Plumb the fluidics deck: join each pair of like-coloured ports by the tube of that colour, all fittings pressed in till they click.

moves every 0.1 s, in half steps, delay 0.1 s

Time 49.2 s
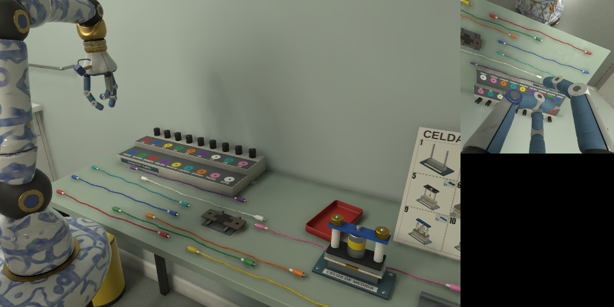C525 R407582513505600494436508577024t500521620i517510647m483510647e396515438

R476542535489558494500
R478542536489558494500
R479542534488558496500
R478544536487558497500
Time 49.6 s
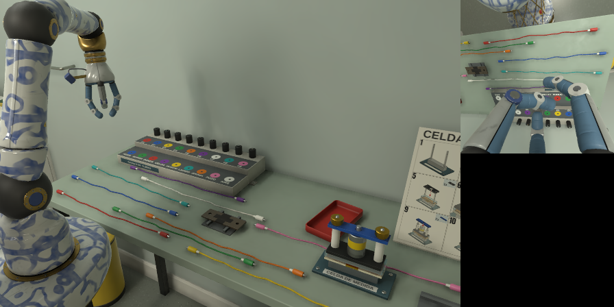C525 R401591520504598483475518595024t500521620i517510647m483510647e401521452

R479542534486558499500
R479542534487558500500
R479542534489556501500
R479542534488556503500
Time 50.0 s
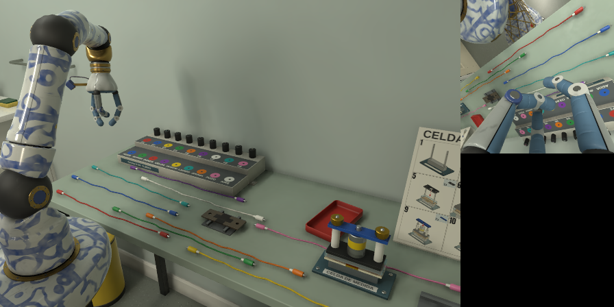C525 R396600527495596472517528594024t500521620i517510647m483510647e404529466

R479542534488558506500
R480542533490558507500
R481540531491556508500
R480540533491556508500
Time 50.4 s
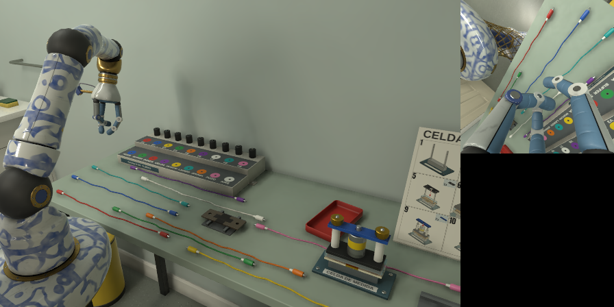C525 R391609535478592469553538576024t500521620i517510647m483510647e406537475

R480542533491558511500
R480542533493558512500
R481542531493558512500
R481542531496558512500
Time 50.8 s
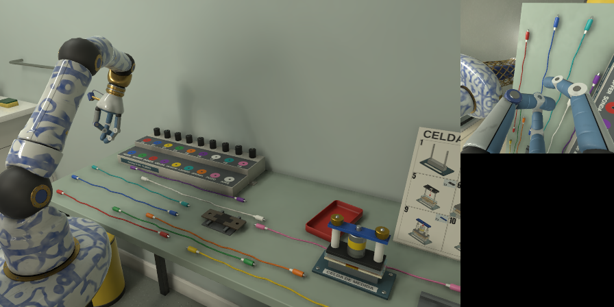C525 R386618542459588476576548544024t500521620i517510647m483510647e409542479

R480542530497556513500
R480540530499556514500
R480542530499558514500
R481542528502558514500
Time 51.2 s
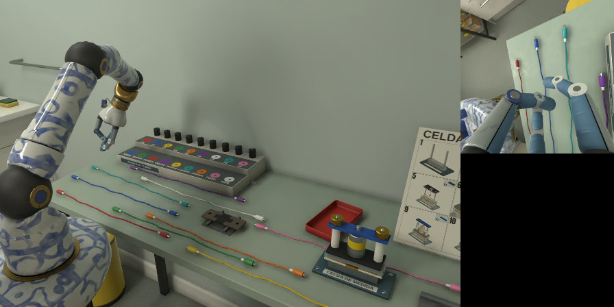C525 R381627549444582494582557507024t500521620i517510647m483510647e411543479

R482542527505558514500
R479544527505558514500
R479544527507558513500e523498487
R478544526509556512500e529504489
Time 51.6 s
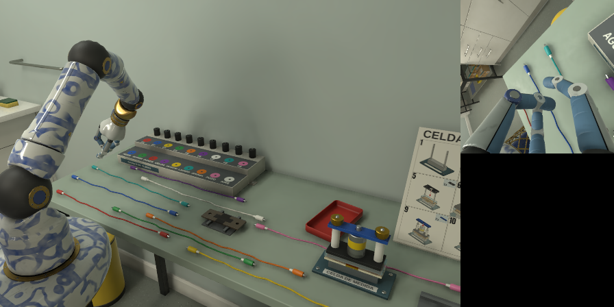C525 R377637556439576521572565474024t500521620i517510647m483510647e415542477

R480542523507548510500
R484540521505534506500
R489530514503520502500
R492518507
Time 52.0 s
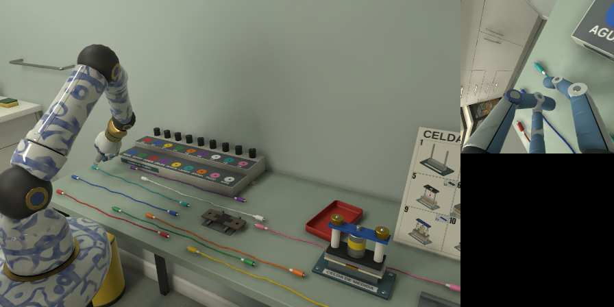C525 R373646562444571542556570456024t500521620i517510647m483510647e420546478

hold
hold
R500500500
hold
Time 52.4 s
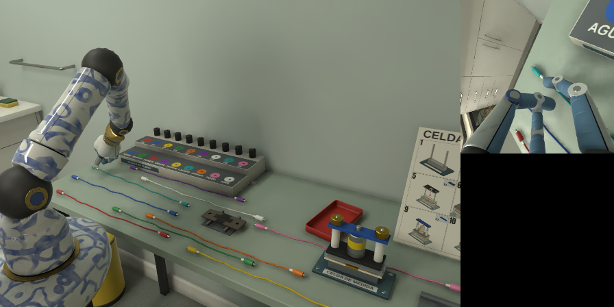C525 R372647563444571543556570456023t500521620i517510647m483510647e420547479

R499500502
R495504506
R489510511502498501500
R483522515
R482530517501498498500
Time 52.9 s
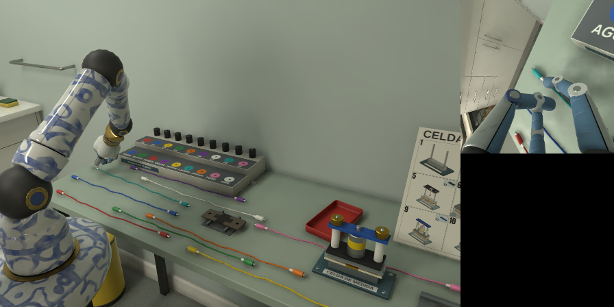C525 R370649564444570543556571457024t500521620i517510647m483510647e420550481

R487530513501498498500
R492524507
R499514502
R500508500
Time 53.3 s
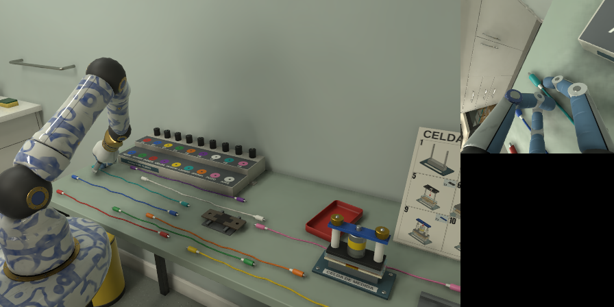C525 R368655567444571543557571458023t500521620i516509647m484509647e420554484

R500506500
Ri501502500m499503500
Ri501504501m499505501
Ri502506502m498507502
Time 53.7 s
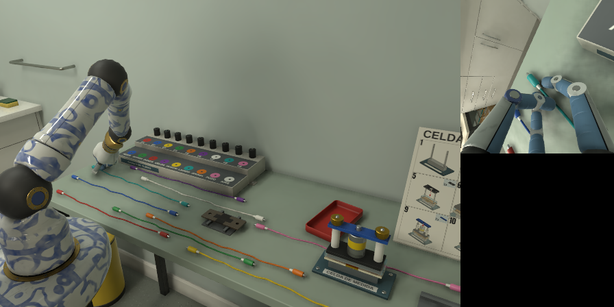C525 R368655567444570543556571458021t500521620i516508646m484507646e420554485

Ri502508502m498509502
R500504500i503509503m497510503
R500508500
hold
Ri501501501m499501501
hold
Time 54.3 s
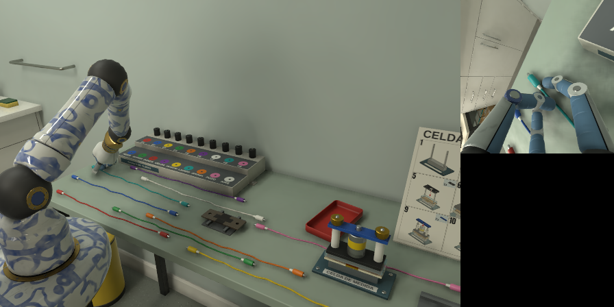C525 R368655567444570543556571458022t500521620i516509646m484509646e420554485

Ri502502501m498503501
Ri490497500m510497500
Ri480491490m520492490
Ri482492491m518492491
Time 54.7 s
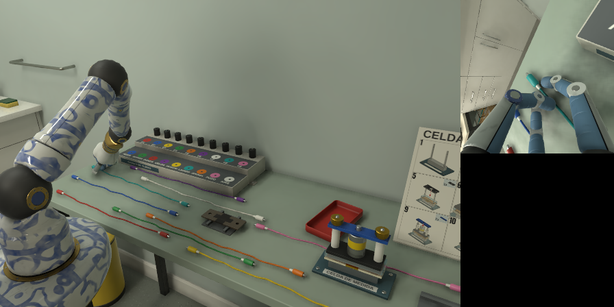C525 R368656567444570543556571458015t500521620i512505646m488505646e420555485

R500500500i487494492m513494492
Ri488498494m512498494
Rt500501499
Rt500501498
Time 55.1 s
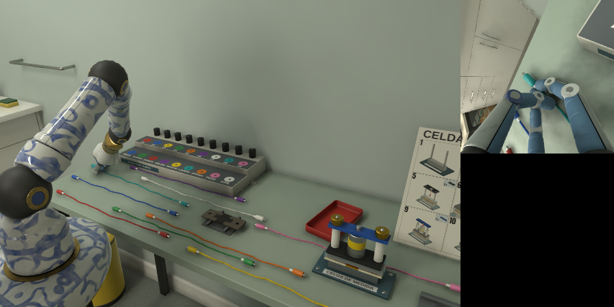C525 R368656567444571543557571458008t500520621i508501643m492501643e420555485

Rt500501497
Ri489499494
hold
hold
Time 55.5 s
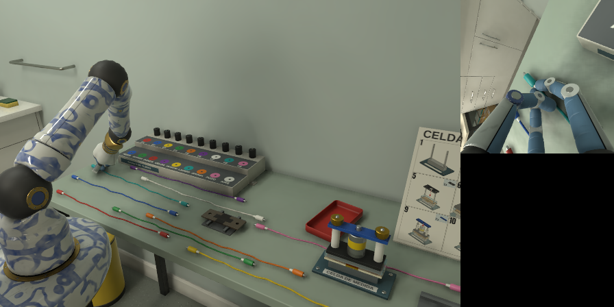C525 R368656567444571543557571458009t500521618i508501643m492501643e420555485

hold
Rt500500501i489497493m511497493
Rt500500502i483494487m517494487
hold
Ri484497489m516497489
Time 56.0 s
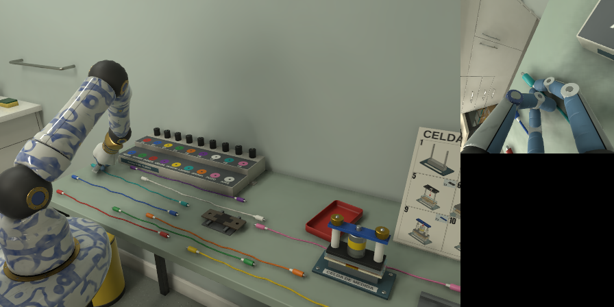C525 R368656567444571543557571458008t500521620i507498641m492498641e420555485

Rt500500498i485499491m516499491
Rm515499491
hold
hold
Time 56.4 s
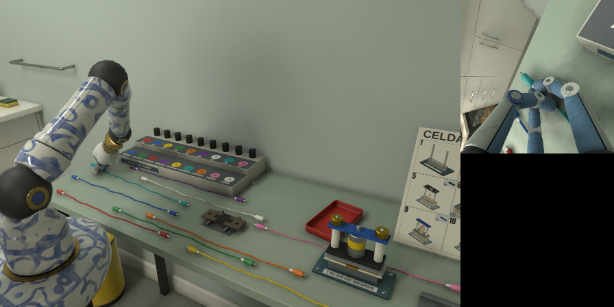C525 R368656567444571543557571458009t500521618i508498641m492498641e420555485

hold
R503490500
R506478499500498500500
R510454497496496495500
R514432495493492490500
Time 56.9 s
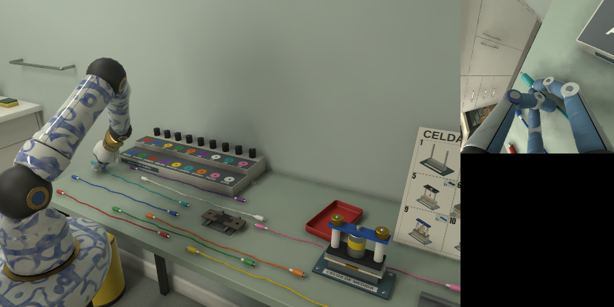C525 R369651567444572542558570458009t500521618i508498641m492498641e417550483

R518412496484484478500
R528402496478476466500
R540400493477472457500
R560408488477472455500
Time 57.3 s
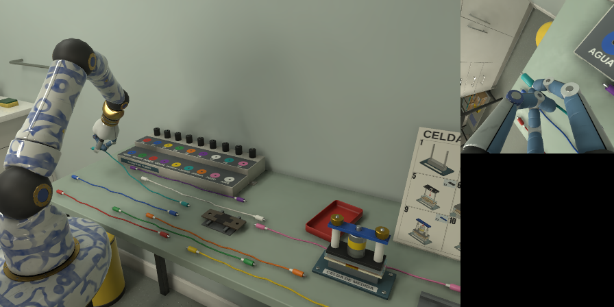C525 R376632565456587524578550461009t500521618i507498641m492498641e400539479

R578426484478472453500
R587448481481472450500
R597468479483472449500
R603484478486472449500
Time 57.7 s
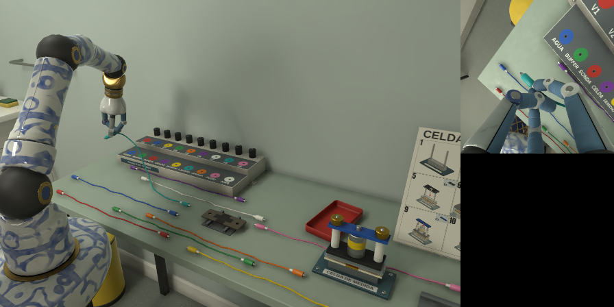C525 R395621560486599505596514475009t500521618i507498641m492498641e394538479

R605494478489472449500
R603500478492472448500
R602500475493472450500
R604502476496470449500
